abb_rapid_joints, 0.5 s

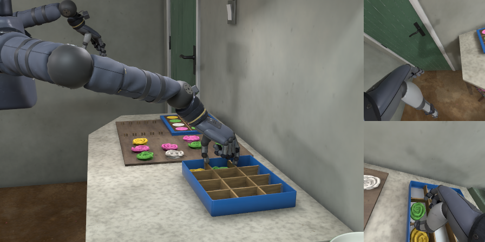R joints 88 68 -106 93 54 -47 78, 603 -423 46, 10 16 -98, 86 -51 0, 41, tips 15 9 124, 15 86 126, 6 43 74, -10 41 64, -22 39 58. L joints 67 107 -47 126 80 -79 51, 380 480 265, 0 0 -100, -88 -48 0, 96, tips 15 12 123, 21 -106 124, 4 -106 125, -13 -107 122, -28 -104 102. Torso joints 641. Base. Camera 148 -1454 436, 31 92 -24, 95 -32 0
T_ROB_R: MoveAbsJ [87.9,67.9,-106.1,93.0,53.7,-47.0,78.0], vmax, fine, tool0;
T_ROB_R: g_MoveTo 40.9;
T_ROB_R: Set_thumb [15.3,8.6,124.2];
T_ROB_R: Set_index [15.2,85.5,125.5];
T_ROB_R: Set_middle [6.2,43.5,73.9];
T_ROB_R: Set_ring [-9.9,41.3,64.1];
T_ROB_R: Set_little [-21.8,39.4,57.7];
T_ROB_L: MoveAbsJ [67.3,107.4,-47.2,126.0,79.5,-79.2,51.3], vmax, fine, tool0;
T_ROB_L: g_MoveTo 96.0;
T_ROB_L: Set_thumb [15.1,12.0,123.1];
T_ROB_L: Set_index [21.1,-105.7,124.2];
T_ROB_L: Set_middle [4.0,-106.2,125.3];
T_ROB_L: Set_ring [-12.5,-106.9,121.5];
T_ROB_L: Set_little [-28.1,-104.4,102.2];
Set_torso [640.7];
Set_base [0.0,0.0,0.0];

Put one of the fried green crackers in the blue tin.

T_ROB_R: MoveAbsJ [89.7,68.5,-104.9,95.4,54.7,-50.2,77.2], vmax, fine, tool0;
T_ROB_R: g_MoveTo 40.4;
T_ROB_R: Set_thumb [15.3,8.7,124.2];
T_ROB_R: Set_index [15.2,84.9,125.0];
T_ROB_R: Set_middle [6.2,43.3,74.5];
T_ROB_R: Set_ring [-9.9,40.3,65.9];
T_ROB_R: Set_little [-20.8,39.4,59.5];
T_ROB_L: MoveAbsJ [67.3,107.4,-47.3,126.0,79.5,-79.1,51.3], vmax, fine, tool0;
